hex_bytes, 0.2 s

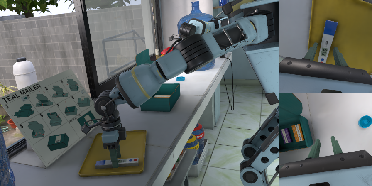R 187 363 1563, -32 94 11, 34 1 94, 34. L -137 496 808, 1 100 -1, 5 1 100, 50. Base. Camera 524, -4 31 95, 99 11 0

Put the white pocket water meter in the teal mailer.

800800800800800800B098027FE8488008008008BE800800800
